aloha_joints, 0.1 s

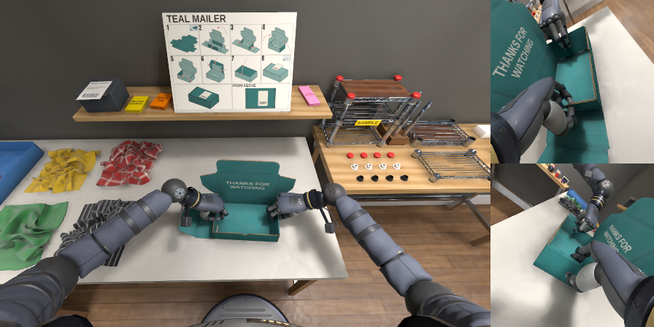R joints 13 30 -28 85 85 -66 -80, 436 -118 46, 3 29 -96, 5 96 29, 13, tips 16 39 121, 23 67 125, 6 67 125, -10 42 57, -21 41 52. L joints 24 34 -48 91 67 -60 -38, 430 110 34, -13 1 -99, -31 95 5, 0, tips 15 -39 106, 19 -54 108, 6 -45 63, -10 -43 56, -22 -42 51. Torso joints 829. Base. Head 0 50. Camera 123 0 736, 64 0 -77, 0 -100 0
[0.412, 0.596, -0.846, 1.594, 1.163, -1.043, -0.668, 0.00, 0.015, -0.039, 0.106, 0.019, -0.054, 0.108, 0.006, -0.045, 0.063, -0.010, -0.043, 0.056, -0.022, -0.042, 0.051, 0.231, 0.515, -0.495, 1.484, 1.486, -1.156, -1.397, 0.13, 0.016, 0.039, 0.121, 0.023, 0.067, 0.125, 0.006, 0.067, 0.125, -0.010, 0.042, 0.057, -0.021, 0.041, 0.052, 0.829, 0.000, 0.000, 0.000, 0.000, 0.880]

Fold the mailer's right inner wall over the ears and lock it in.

[0.423, 0.588, -0.848, 1.576, 1.179, -1.062, -0.665, 0.00, 0.019, -0.054, 0.096, 0.022, -0.039, 0.097, 0.006, -0.045, 0.063, -0.010, -0.043, 0.056, -0.022, -0.042, 0.051, 0.262, 0.512, -0.559, 1.462, 1.418, -1.134, -1.344, 0.00, 0.019, 0.059, 0.112, 0.022, 0.053, 0.120, 0.006, 0.054, 0.119, -0.010, 0.043, 0.056, -0.021, 0.041, 0.052, 0.828, 0.000, 0.000, 0.000, -0.002, 0.878]
